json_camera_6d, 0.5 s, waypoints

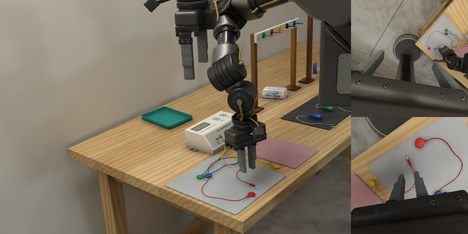R 204 139 1367, 11 93 36, -85 27 -45, 22. L 44 -110 1017, 8 92 38, 28 -38 88, 110. Camera 713, -8 -92 -38
{"right": {"position": [0.204, 0.139, 1.367], "rotation": [0.511, 0.253, -0.821, -0.852, 0.273, -0.446], "gripper": 0.022}, "left": {"position": [0.044, -0.110, 1.017], "rotation": [-0.957, -0.035, 0.288, 0.279, -0.384, 0.880], "gripper": 0.110}}

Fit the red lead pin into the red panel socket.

{"right": {"position": [0.210, 0.145, 1.351], "rotation": [0.674, 0.141, -0.725, -0.725, 0.315, -0.613], "gripper": 0.022}, "left": {"position": [0.044, -0.110, 1.017], "rotation": [-0.957, -0.035, 0.287, 0.278, -0.384, 0.880], "gripper": 0.110}}
